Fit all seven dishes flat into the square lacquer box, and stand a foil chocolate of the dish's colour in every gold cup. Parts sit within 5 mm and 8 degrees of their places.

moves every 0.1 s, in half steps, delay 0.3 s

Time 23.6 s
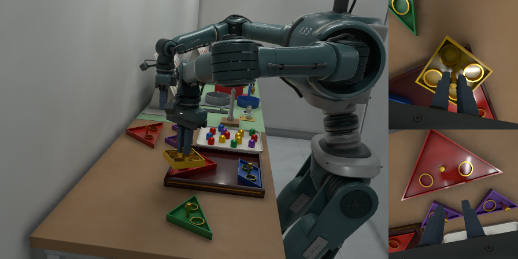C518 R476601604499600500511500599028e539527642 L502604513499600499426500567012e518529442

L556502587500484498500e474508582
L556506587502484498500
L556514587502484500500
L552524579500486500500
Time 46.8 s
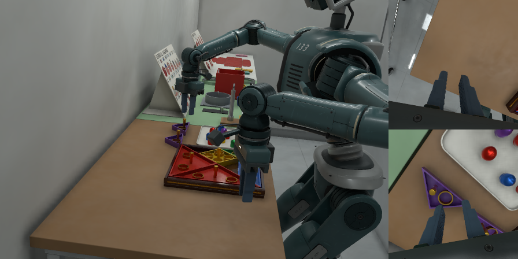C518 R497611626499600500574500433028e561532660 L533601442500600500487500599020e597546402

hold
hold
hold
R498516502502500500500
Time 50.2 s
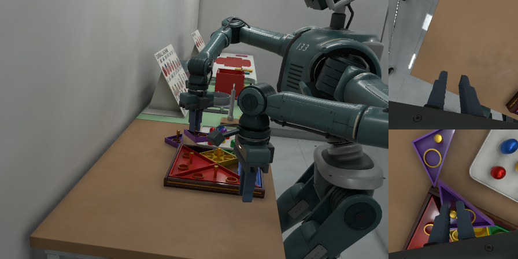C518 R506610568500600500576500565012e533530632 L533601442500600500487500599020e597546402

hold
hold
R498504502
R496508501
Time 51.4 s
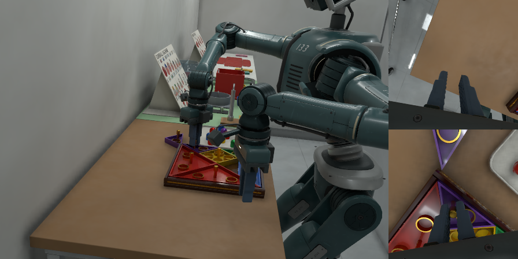C518 R507620563500600500569500572012e530534628 L533601442500600500487500599020e597546402

R500500500500500500510
R500500500500500500508
hold
hold
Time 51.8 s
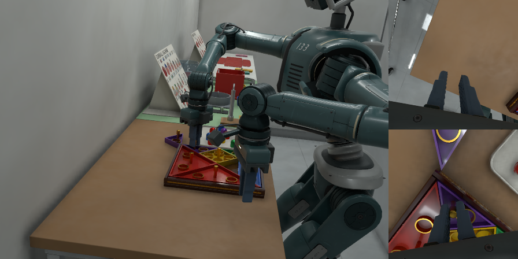C518 R507620563500600500569501572014e530534628 L533601442500600500487500599020e597546402

R500494500500500500508
R500462500
R496430507500498500500
R483434535500488500500
R469458563500478500500
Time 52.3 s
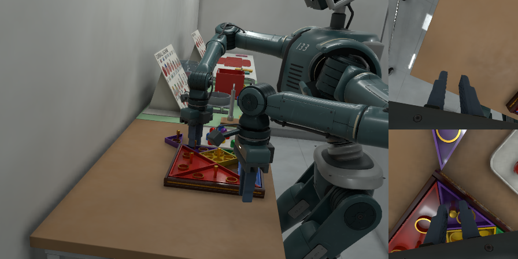C518 R507618563500600500569500572025e531532629 L533601442500600500487500599020e597546402

R460482580500474500500
R455498585500472500500
R457512585502470500500
R462524578502472500500
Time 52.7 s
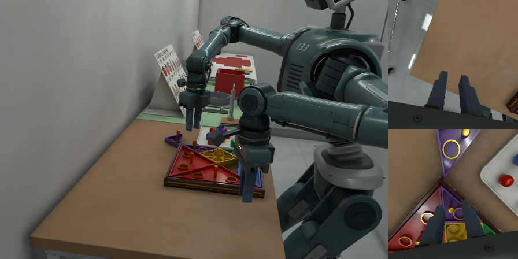C518 R502606573499600500560501580028e537528638 L533601442500600500487500599020e597546402

R473538556500480500500e508516512
R484546531500490500500
R493530513502496500500
R497510504
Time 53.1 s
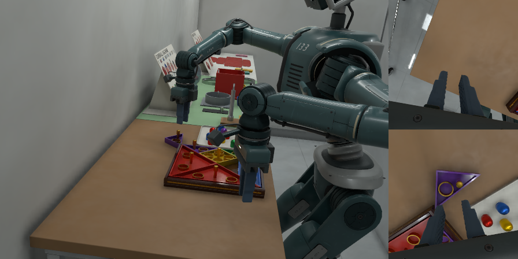C518 R492611592500600500542500591028e541532644 L533601442500600500487500599020e597546402

hold
hold
R502518500
R502534500500500500492
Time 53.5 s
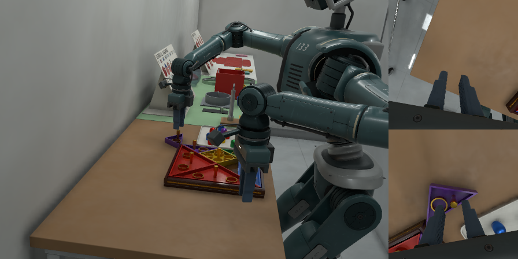C518 R491615593499600501540500592028e541533643 L533601442500600500487500599020e597546402

R500534500
R498524500
R500514498
hold
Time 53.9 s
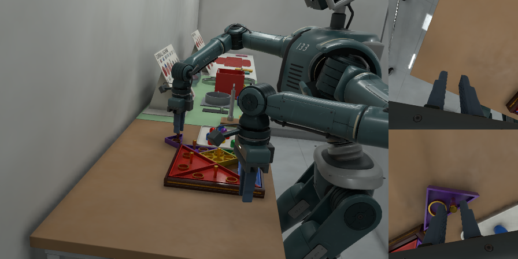C518 R491620593500600501540499592020e540536643 L533601442500600500487500599020e597546402

hold
R500500500500500500480
hold
hold
hold
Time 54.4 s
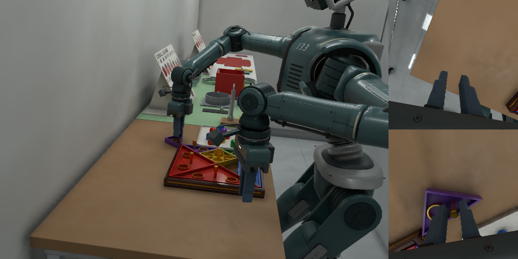C518 R491622593499600501540500592017e540537643 L533601442500600500487500599020e597546402

hold
hold
R500460500
R500422498
R511414488
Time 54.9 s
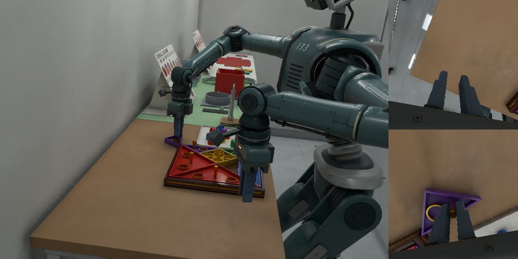C518 R491622593500600501540499592012e540537643 L533601442500600500487500599020e597546402

R523428474
R538458450500502500500e498470491
R555486429500504500500
R562500423500504500500
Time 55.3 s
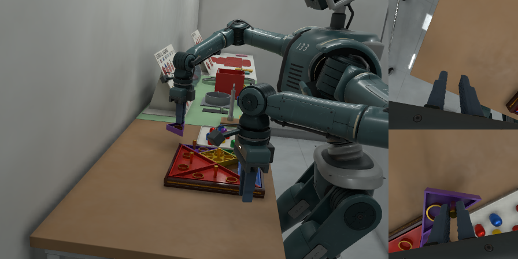C518 R494606590499600501540500592012e542529644 L533601442500600500487500599020e597546402

R562500423498504500500
R560500422498504498500
R560500422500504498500
R562500423500504500500e468488445
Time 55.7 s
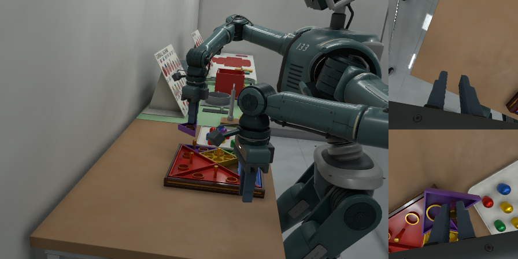C518 R507604574499600501543500590012e538526639 L533601442500600500487500599020e597546402

R562500423
R562502423498504500500
R562508423
R559516426500504500500
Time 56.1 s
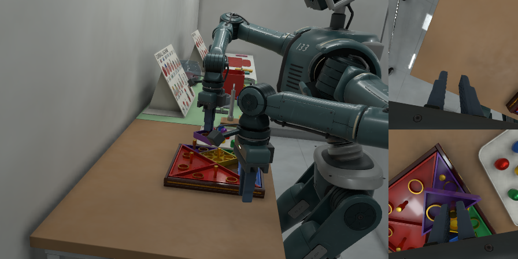C518 R520604557499600501545500589012e531524627 L533601442500600500487500599020e597546402

R554524431
R541536449
R522544470498502500500
R510530490
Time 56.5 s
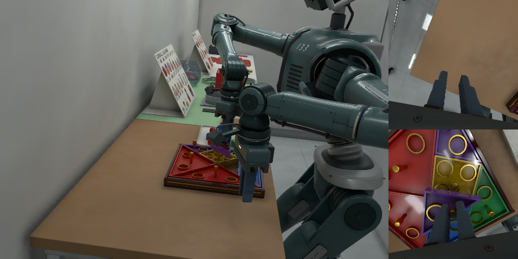C518 R535608539499600500547500588012e524527610 L533601442500600500487500599020e597546402

hold
hold
hold
R500502498
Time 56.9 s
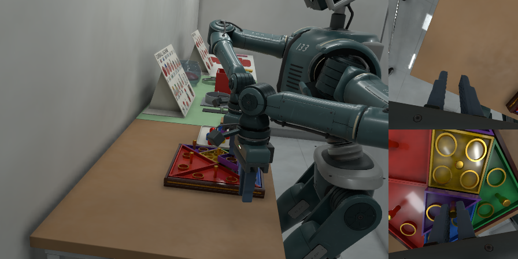C518 R537614536499600500548501588012e523531605 L533601442500600500487500599020e597546402

R500508498
R500518500500498498500
R500526500
R500526500500500500500
R500518500
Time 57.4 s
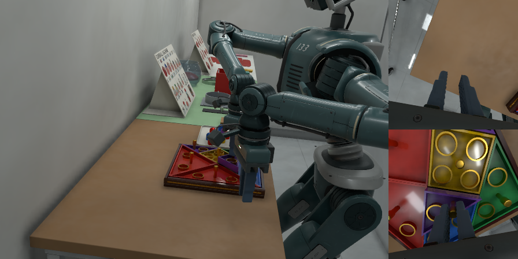C518 R537616536500600500548500588012e523532605 L533601442500600500487500599020e597546402

R500510500
hold
R500500500
hold
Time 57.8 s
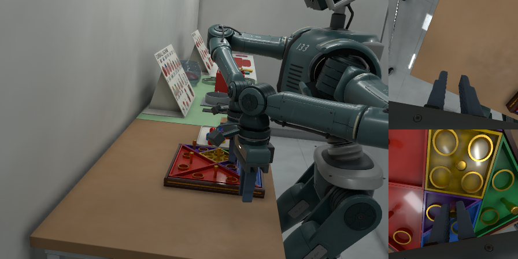C518 R537620536500600500548500588012e522535604 L533601442500600500487500599020e597546402

R500500500500500500510
R500500500500500500508
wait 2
R500496500
R500474500
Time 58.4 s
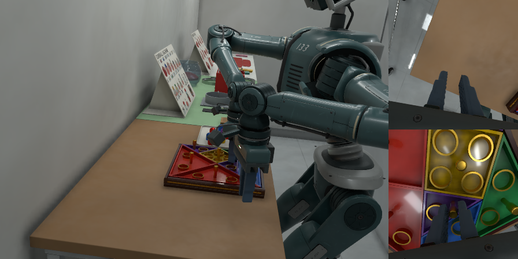C518 R537620536500600500548500588020e522535604 L533601442500600500487500599020e597546402

R500452500e504464509
R500450500
R500458500
R500476500
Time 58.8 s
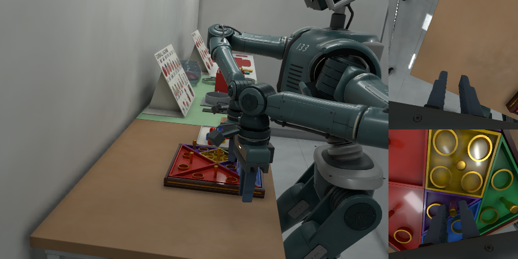C518 R537616536500600500548500588020e523531605 L533601442500600500487500599020e597546402

hold
hold
hold
B495501500
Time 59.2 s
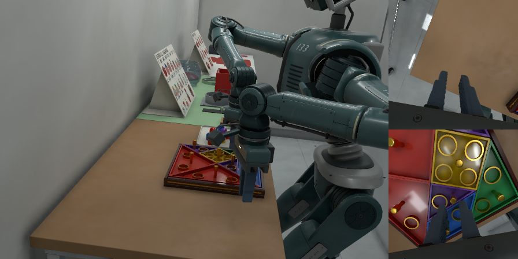C518 R537609536500600500548500588020e523527606 L533601442500600500487500599020e597547402

B484505500
B469509500
B457513500
B453514500
B457513500
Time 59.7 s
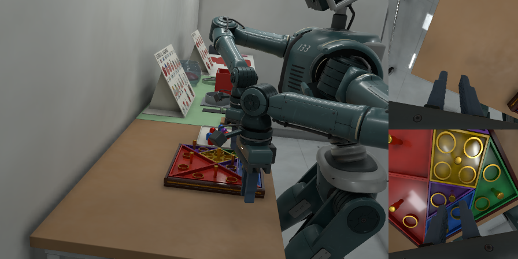C518 R541609535500600500548500588020e530528603 L537601441500600500487500599020e604547399

B468509500
B484504500
hold
hold
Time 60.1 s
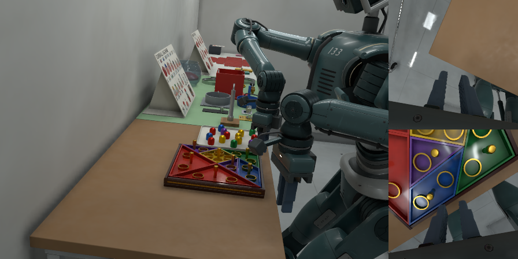C518 R560609526500600500548500588020e548528596 L557601433500600500487500599020e622547392

hold
hold
hold
hold
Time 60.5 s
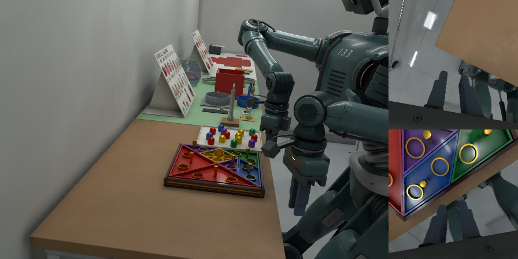C518 R562609526500600500548500588020e548528596 L558601432500600500487500599020e622547391

R480494531500500500513
R461488564
R452490580
R449496582
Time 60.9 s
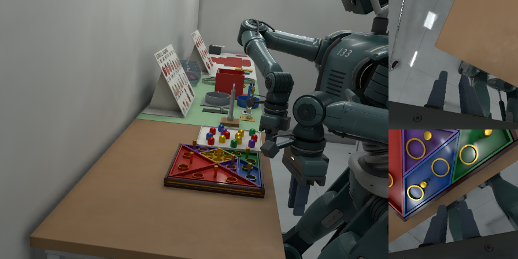C518 R562609527500600500548500588020e549527599 L558601432500600500487500599020e622547391

R449498584
R449498584
R449500584
R449500582e540498557
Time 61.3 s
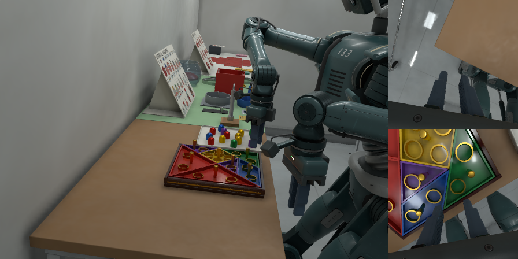C518 R551607544500600500548500588033e556526618 L559601432500600500487500599020e622547391

R449500582e539498550
R449502582e536504544
R447506581e533510539
R447512581e527512530
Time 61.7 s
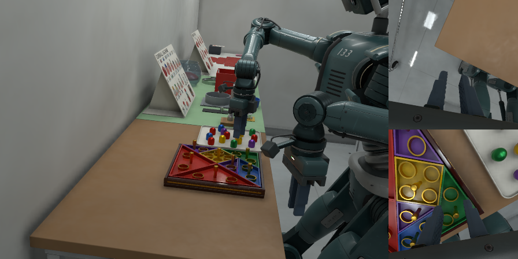C518 R539607563500600500548500588033e565527631 L559601432500600500487500599020e622546391

R452524578e520516522
R458536569e515518517
R470546549
R482548527
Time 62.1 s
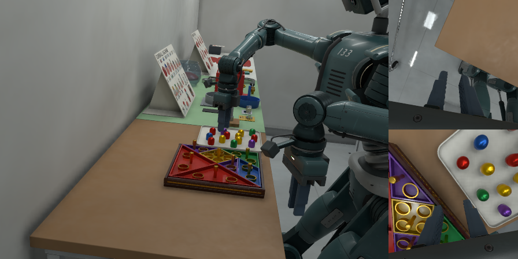C518 R528609581500600500548500588033e571530638 L559601432500600500487500599020e622546391

R494530511
R498510502
hold
hold
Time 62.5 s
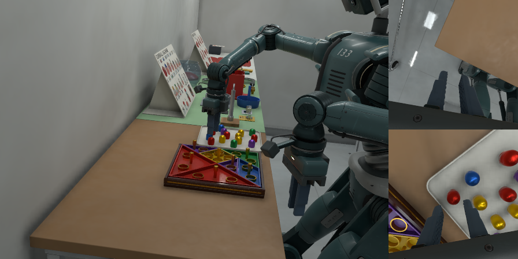C518 R522618591500600501548499588033e572534639 L559601432500600500487500599020e622547391

R500510500
R500522500500500502497
R502526500
R500524500500500500497
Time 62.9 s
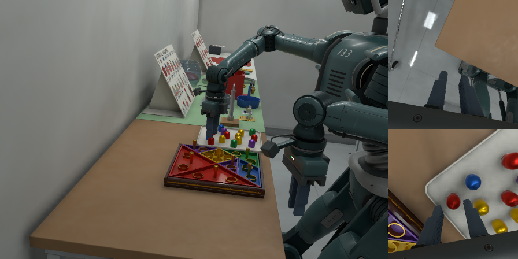C518 R522619591500600501548500588033e571534639 L559601432500600500487500599020e622547391

R500514500
R500504500500500500497
hold
R500500500500500500497
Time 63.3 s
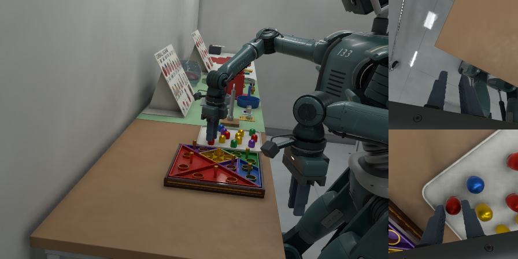C518 R522624591499600501548500588027e571537638 L559601432500600500487500599020e622547391

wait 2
R498458498
R496420489
R487416463
R478436435e463466458
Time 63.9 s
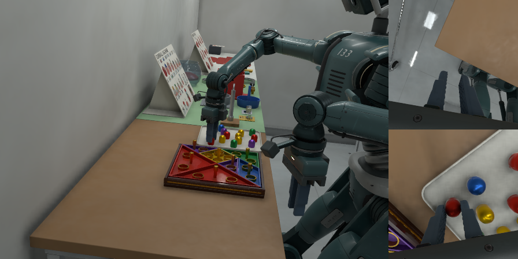C518 R522623591500600501548500588024e571535639 L559601432500600500487500599020e622547391

R468462414
R466484404
R467496400
R465500399
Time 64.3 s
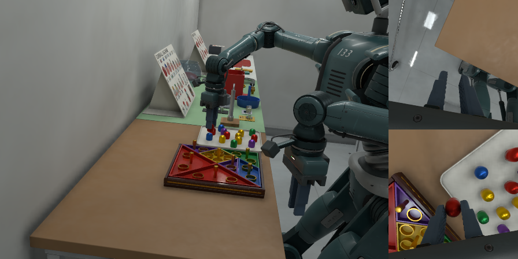C518 R518607580499600501548500588024e565528631 L559601432500600500487500599020e622546391

R464500401
R464500401
R466504402e466508406
R466508402
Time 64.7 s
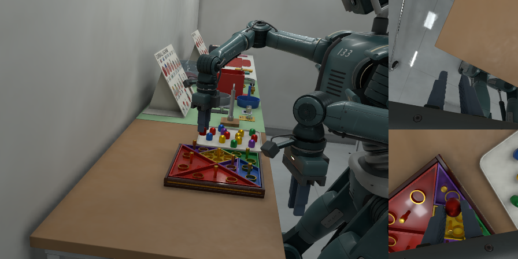C518 R511606558500600501548500588024e553530613 L559601432500600500487500599020e622546391

R466518404
R468530412
R476544436
R485550464
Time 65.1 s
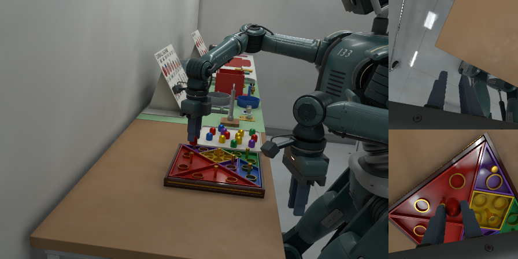C518 R503607536500600500548500588024e547534591 L559601432500600500487500599020e622547391

R493534486
hold
R500500502500500502500
hold
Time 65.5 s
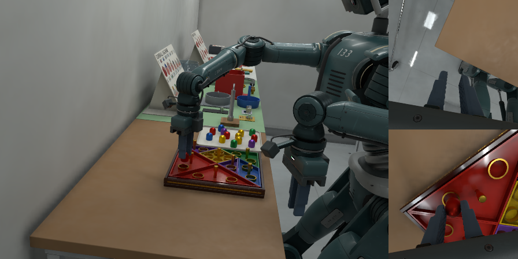C518 R499617524500600500548500588024e546542579 L559601432500600500487500599020e622547391

hold
hold
hold
hold
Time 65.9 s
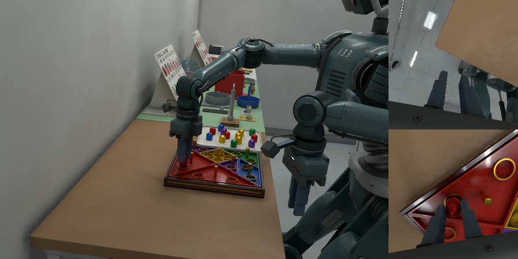C518 R499617524499600500548500588024e546542579 L559601432500600500487500599020e622547391

hold
hold
R500508500
R500516500
R500518500
R500516500
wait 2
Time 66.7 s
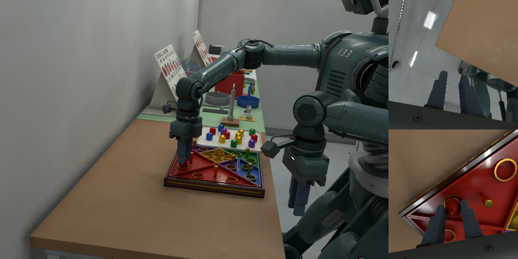C518 R499619524499600500548500588024e546543579 L559601432500600500487500599020e622547391

R500502500
hold
R500502500500500500509
hold
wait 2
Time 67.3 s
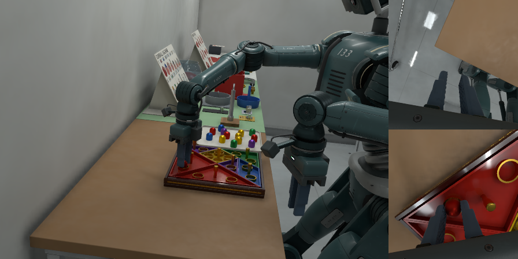C518 R499621524499600500548500588024e546544579 L559601432500600500487500599020e622547391

R500492500
R500458502
R504428511
R520444543500502500500
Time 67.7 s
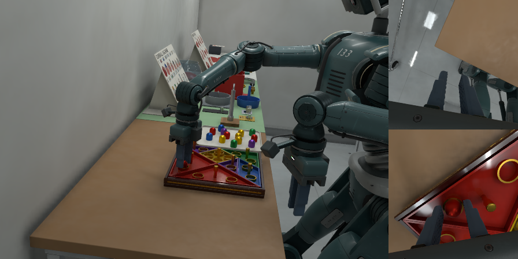C518 R499620524499600500548500588033e546544579 L559601432500600500487500599020e622547391

R534478576500504500500
R541496594500506498500
R543498594500506498500e523474598
R543500594e529474591
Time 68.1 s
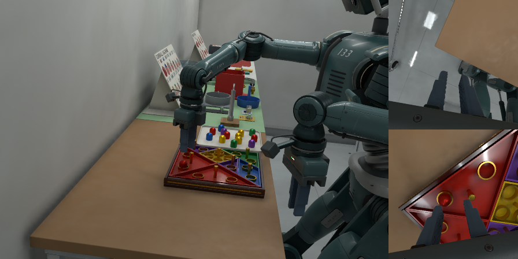C518 R503610533499600500549501587033e547535592 L559601432500600500487500599020e622547391

R543502594500504500500e535484591
R543502594500506498500e541492590
R543500594500506498500e546492585
R543500594500506498500e552490579
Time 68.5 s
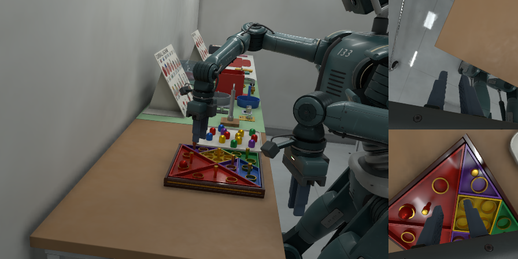C518 R512610554499600500552501585033e553530613 L559601432500600500487500599020e622547391

R543500592
R543500592500504500500
R543500592500506500500
R541502592
